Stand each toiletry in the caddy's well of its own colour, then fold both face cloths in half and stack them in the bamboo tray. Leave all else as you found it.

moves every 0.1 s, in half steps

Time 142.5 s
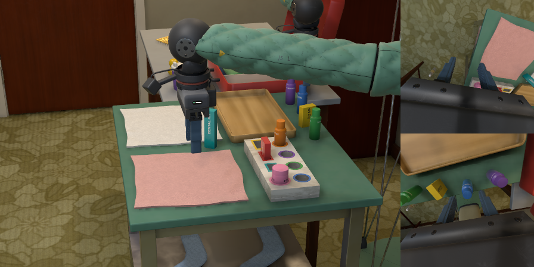C526 R575679705500600500483500599050e556600827 L496653551500600500483500599050e621603529

hold
R501520504
R501542504
R501558504e505520491
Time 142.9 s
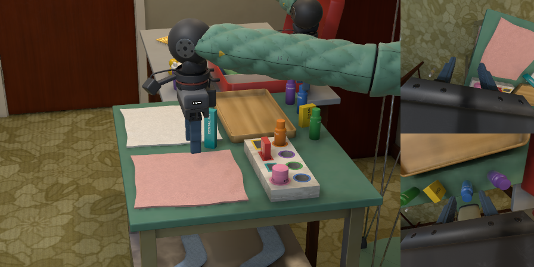C526 R575684705500600500483500599050e557602827 L496653551500600500483500599050e621603529

R499560502e503520488
R500550500e505520489
R504538501e505514491
R501520502
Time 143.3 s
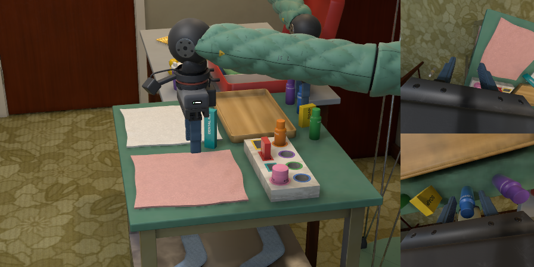C526 R575695705500600500483500599050e558606825 L496653551500600500483500599050e621603529

hold
hold
R501498502499500502474
hold
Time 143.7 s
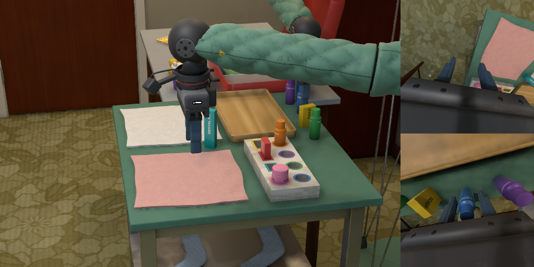C526 R575696705500600500483500599035e559606825 L496653551500600500483500599050e621603529

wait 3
R501498502500500500494
hold
hold
R504476501
R504454501
